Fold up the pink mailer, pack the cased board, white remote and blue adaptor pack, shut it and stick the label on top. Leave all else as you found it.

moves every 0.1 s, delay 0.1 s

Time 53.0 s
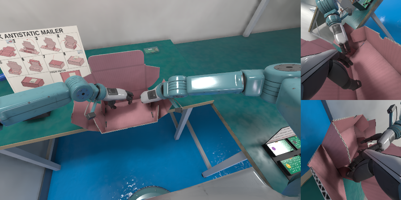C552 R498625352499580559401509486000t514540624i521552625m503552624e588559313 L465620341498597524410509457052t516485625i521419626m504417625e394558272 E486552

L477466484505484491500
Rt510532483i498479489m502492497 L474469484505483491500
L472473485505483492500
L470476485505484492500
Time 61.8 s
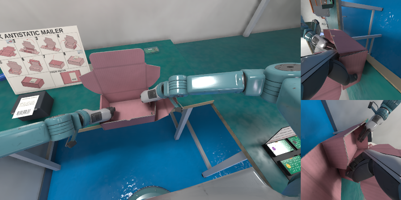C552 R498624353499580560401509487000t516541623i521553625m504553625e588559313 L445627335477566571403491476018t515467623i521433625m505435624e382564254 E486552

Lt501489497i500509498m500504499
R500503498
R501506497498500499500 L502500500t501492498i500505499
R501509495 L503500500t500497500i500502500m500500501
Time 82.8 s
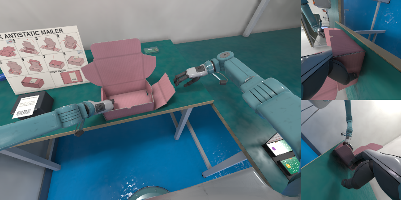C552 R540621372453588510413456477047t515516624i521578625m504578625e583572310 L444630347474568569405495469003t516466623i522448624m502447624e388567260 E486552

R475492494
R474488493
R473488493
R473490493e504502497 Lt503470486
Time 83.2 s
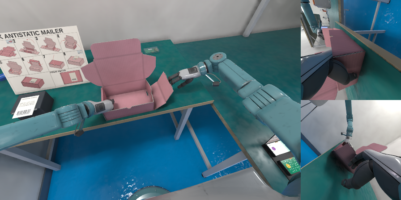C552 R530619370454588510413457477047t515516624i521578625m504578625e585576307 L444630347474568569405495469003t516466623i522448624m502447624e388567260 E486552

R472490493
R472491493
R472492493
R472494493
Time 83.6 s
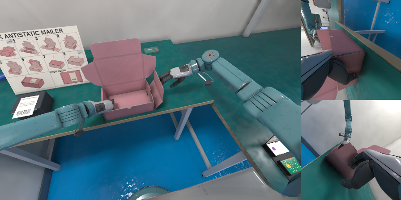C552 R519615367454588510413457477047t515516624i521578625m504578625e585577306 L444630347474568568405495469003t515466623i522448624m502447624e388567260 E486552

R471495493
R471497493m499500500
R471501493
R472508493
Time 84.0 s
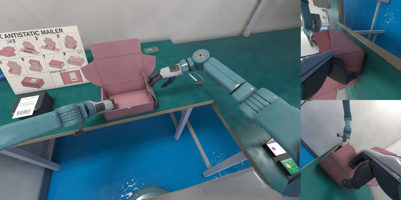C552 R507612364454588510413457477047t515516624i521577625m504578625e582578306 L444630347474568568405495469003t516466623i522448624m502447624e388567260 E486552

R477513493503501499500t500501500i500500501m500499500
R483514494509504498500i500502500
R489513495513505496500t501502500i500499500m501500500
R493512497515505493500t501506500i500496500m501498500e513502493
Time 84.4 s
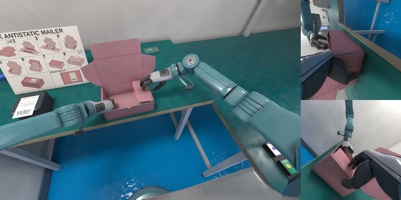C552 R498616361455588516412459477046t515516624i521576626m504577625e580582305 L443630347474568568405495468003t516466623i522448624m502447624e388567260 E486552

R496511498516504491500t501513498i500491499m500496499
R498510499517504490500t501513498i500491499
R499511499517503490500t500504499i500496499m500499500
R500511500517503490500t500499501i500499500
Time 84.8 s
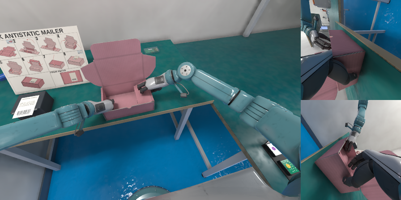C552 R496620361466586538407474475034t515525623i521572625m504574624e585582302 L443630347474568568405495468003t516466623i522448624m502447624e388567260 E486552

R500513500517502491500t501498501
R501514500518502491500m500501500
R502514500518501491500t500504500i500495500m500497500
R502515501517500489500
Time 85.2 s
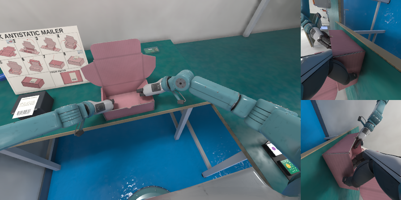C552 R496624361478577559404493474035t516523624i521572625m504575625e587583300 L444630347474568568405495468003t516466623i522448624m502447624e388567260 E486552

R502513501513500490500t500504499m500496500
R502508501t500504499i500495499m500496500
Rt500505499i500495499m500496500
Rt500505499i500494499
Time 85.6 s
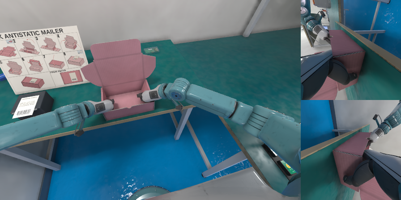C552 R497627361486567573404508474027t516528623i521568625m504571625e586586297 L444630347474568568405495468003t516466623i522448624m502447624e388567260 E486552

R500500500500500500500t500506499i500494499m500497499 L500500500500500500500
Rt501507499i500493499
Rt501508498i500492498m500497499 Lt503469485m503512493
Rt501510498i500491498m500497500
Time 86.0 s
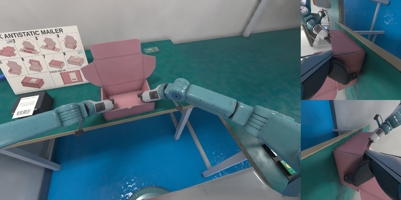C552 R497627361486567573404508474022t515530623i521567625m504567624e586586297 L444630347474569567405495469003t516466623i522448624m502447624e388566260 E486552

Rt501511497i500490498m500497500 Lm501512494
Rt501512497i500489498 L500501500m497508496
R500501502t501513496i500488497m500497499 L499503500501500501500
R500501504501500499500t501510498i500490498m500499500 L498506500502500501500m500511494
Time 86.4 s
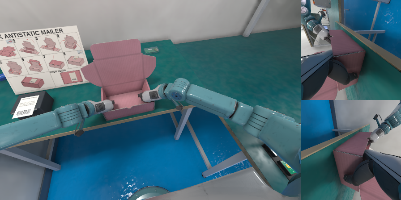C552 R497627361486567573404508474020t516530624i521566625m504564624e586586297 L444630347474568568405495468003t516466623i522447625m505447625e388567260 E486552

R500501504t500507498i500493498m500501500 L498507500502500501500
Rt499504499i500494499m500502501
R500501503t499502500i500495499m500502501
Rt499501500i500496499m500502501
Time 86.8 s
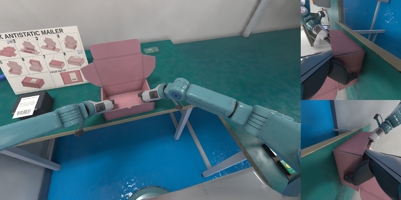C552 R497627362486567573404509474020t516531624i521566625m504564624e586586298 L443630348473568568405495468003t516466623i522447625m504447625e388567260 E486552

Rt499500500
R500502503500501500500t499504499i500495499
R500503503500503502500t501515496i499488497m500496499
R500504502499503504500t502524491i499482494m500493497
R501503502499500505500t502524491i499482494m500493497
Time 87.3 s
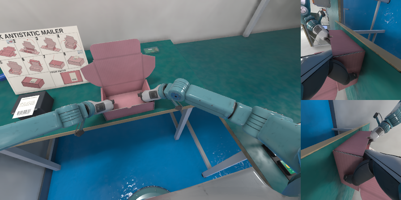C552 R496627362486567573403507476019t515531624i521566625m504564624e586587297 L443630348473568568406494468003t516466623i522447625m504447625e388567260 E486552

R502501502499497505500t503526490i499480493m500494498
R502500502498495504500t504526490
R502499502498494504500t504526490i500479493m500494498
R501498502499494505500t504526489i500480492m500493497
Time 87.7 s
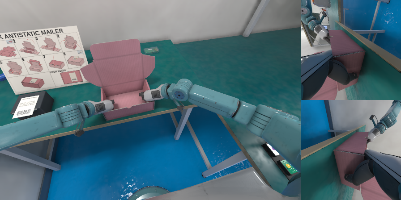C552 R497627362479567571404500472013t515534623i520562625m504561624e588585298 L443630347473568568406494468003t516466623i522448625m504447624e388567260 E486552

R500497502499495505500
R499498500499496504500t504523489i499485494m500495498
R498497500t504525489i499484494m501494499
R498498500t504526488m501493498 Lt504469485i497521490
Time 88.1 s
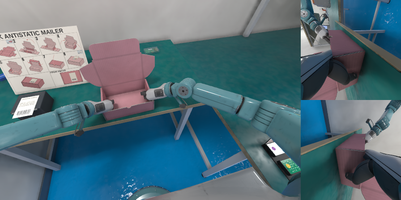C552 R498627363471567568406494466004t515538622i521557623m504558623e590582299 L443630347473568568405495468003t516466623i522448624m504447624e388567260 E486552

Ri499482492m501492497
R498499500500499501500t504527487
hold
R499500500
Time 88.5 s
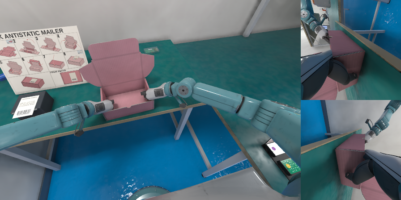C552 R498626363471567568406494466004t514538622i516556624m505557623e590581300 L443630347473568568405495468003t516466623i521448625m504448624e388567260 E486552

Rt505526488m500493497
R499503499501500500500t502513495i502491497m500497499
R499507499501501499500t500499500i500501500m501500500
R498510499501503498500t500501500i499500500m501500500
R498511499502504496500t500501500i499500500
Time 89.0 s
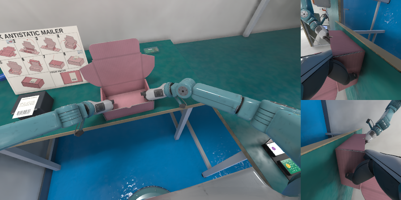C552 R497628363472567569406495467005t514537623i517556624m505557624e590582299 L443630347473568568405494468003t515466623i521448625m504448624e388567260 E486552

R498513500502505495500i500499500m500499500
R499515500501506495500i500499500
R499515500501505495500t502504499
R500514500502503496500t502505499
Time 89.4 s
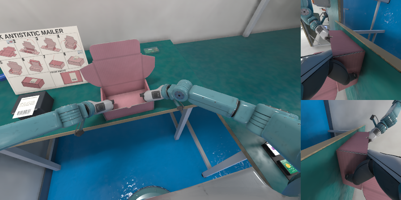C552 R497629363480568571404500473008t513534623i516556624m505557624e587585298 L443630348473568568406494468003t515466623i521448625m504448624e388567261 E486552

R501513500502502498500t502506498
Rt503507498
hold
Rt503507498 Lt505468485i498520490m501510496
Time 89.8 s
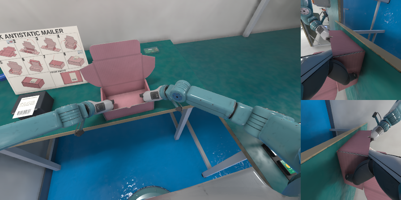C552 R497630363484568571403502476007t513535623i516556624m505557624e586587298 L443630348473568568406494468003t515466623i521448625m504448624e388567261 E486552

Rt504508497
R501510500t504505498i500502500m500502500 L498507501503500501500t504470486i498518491m500509496
R500503500t504505497 L497507501502499501500t504472488i498517492m500507496
R500496499t504504498i499503500m500503500 L496507500502497501500t503474489i498515492
R500492497t504499499i500506500m500505500 Lt503476490i498515493
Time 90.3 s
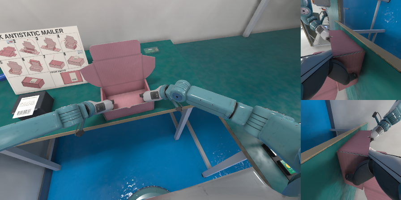C552 R497630363484569571403503476008t514535622i517557624m505559624e586586298 L443630348472568568406494467004t516466623i522448625m504447625e388568260 E486552

R501488493t502498500i501506501m500505501 Lt503477491i498514494m500506497
R504484483t501494501i502508501m500507501 Lt503479491i496515493
R505478475t500493502i503506501 Lt502479492
R506470470t499493502i503505501 Lt503480492i500512494
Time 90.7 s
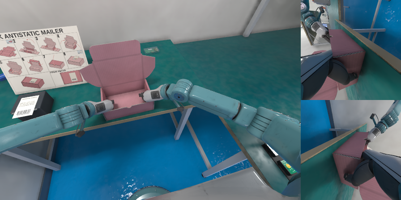C552 R498625359484567572403503476017t517532622i517563625m505565625e589586296 L443630347471568568406495465004t516466623i520447625m505446625e388569259 E486552

R505465473500502501500t498496501i503501500 Li503510496
R500466488497507504500i502500500m499500500
R494469503495511508500 Lt503480493i500511496
R490470511494514510500 Li500512495
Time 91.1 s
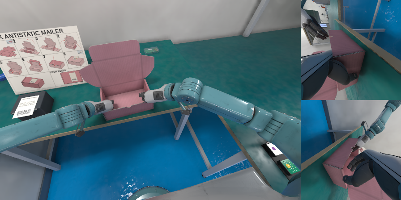C552 R500611349486568572402501480026t516526624i521567625m505568625e594586293 L443630347471568567407494465004t516466623i520447625m505447625e388568260 E486552

R489469512494515511500
R489468511494515511500
R489468510494514511500
R489468510494514511500
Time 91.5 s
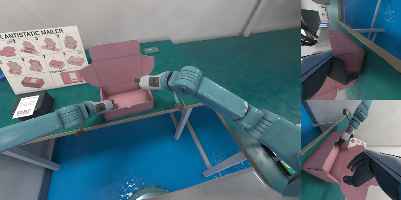C552 R496598353490572569401485501026t515526624i521567625m504567625e587589295 L443630347471568567406494465004t516466623i521447625m505447625e388569259 E486552

R488468511494515511500
R488469510493515511500
R488469510494514511500
R488470511494514510500
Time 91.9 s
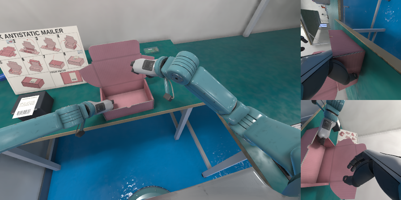C552 R491585357492577563408470524026t515526624i521567625m504567625e575590299 L443630347471568568406494465004t516466624i521447625m505447625e388569259 E486552

R487471511494515510500
R487473512494515511500
R487474512494514511500e471490510
R487477513494514510500e476485513
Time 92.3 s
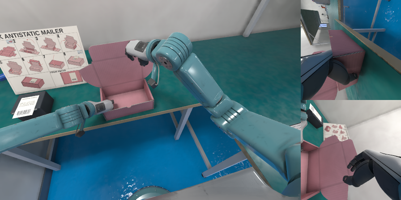C552 R486573361492581558420460545026t515526624i521567625m504567625e562588303 L443630347471568568406494465004t516466624i521447625m505447625e388569259 E486552

R487478514494515510500e480481515
R487481515494515511500e482480514
R487483517494514511500e483480512
R486487518494514511500e484480511
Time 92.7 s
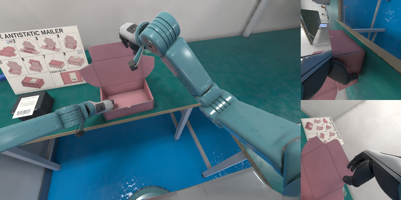C552 R481563366491585552439454564026t515526624i521567625m504567625e552581309 L443630347471568567406494465004t516466624i521447625m505447625e388569259 E486552

R486491520494515510500e485480510
R486495522494515510500e485481508
R488500522495513510500t500499500i500501500m500501500e488484506
R492511515497508506500t500504500i500498500m500499500e499492504
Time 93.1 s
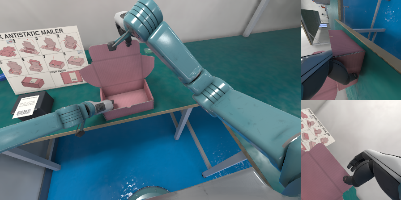C552 R475559374489588546461453579026t515526624i521567625m504567625e545572313 L443630347471568567406494465004t516466624i521447625m505447625e388569259 E486552

R497521508t500502500m500498500e509500502
R500522503i500499500m500499500e510506499
R499517501t500508498i500495499m500497499
R499509501t499500500i499500500m501500500
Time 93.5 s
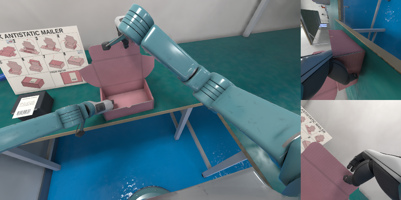C552 R473565378487589545470454583023t516528624i521565625m504566625e546571314 L443630347471568567406494465004t516466624i521447625m505447625e388569259 E486552

Rt500507499i500496499m500498500 Lt502480492i499511495m500505498
Rt500498501i500501501m500499501
Rt500501500i500499500m500499500
Rt501507498i500495499m500497499
Rt500502501i500496500m500495500
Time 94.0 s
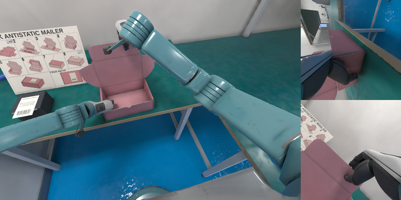C552 R473567378487588545469453583017t515532624i521563625m504565625e547572313 L443630347471568567407494465004t516466623i520447625m505447625e388568260 E486552

hold
Rt499499502i500499501m500497501
Rt499503500i500497500m500495500
Rt500505500i500496500m500495500
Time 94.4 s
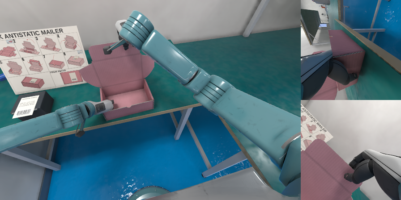C552 R473567378487588545469454583011t515534624i521559625m504560625e547572313 L443630347471568567407494465004t516466623i520447625m505447625e388568260 E486552

Rt500505500i500496500m500495500
Rt500505500i500496500m500495500
Rt500499500i500501500m500495500
Rt501508497i500495498m500498498
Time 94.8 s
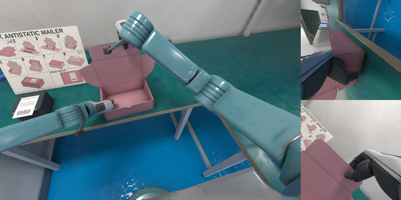C552 R473567378487588545469454583003t515538625i521556626m504555626e547572313 L443630347471568567407494465004t516466623i520447625m505447625e388568260 E486552

Rt502516493i499491496m500496497
Rt502522491i499487495m501495496
hold
Rm501494497
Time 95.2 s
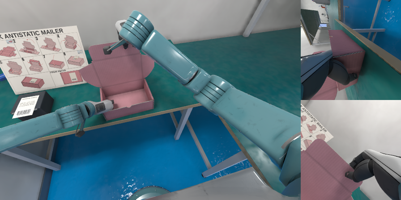C552 R473568378487589545469454583000t515540624i521554625m504554625e547572313 L443630347471568567407494465004t516466623i520447625m505447625e388568260 E486552

hold
hold
Ri499489495
hold
hold
R499500502 Lt501480493i500510496
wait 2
R500500499502500501500
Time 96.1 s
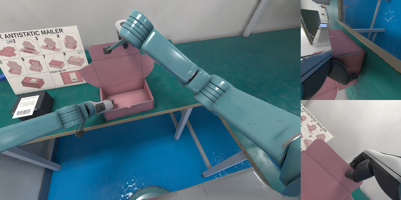C552 R473568378487589544469454583000t515540624i521554624m505554625e547572313 L443630347471568567407494465004t516466623i520447625m505447625e388568260 E486552

R503502490508500503500
R507505481515500505500
R507508477519500506500
R506511478520500505500
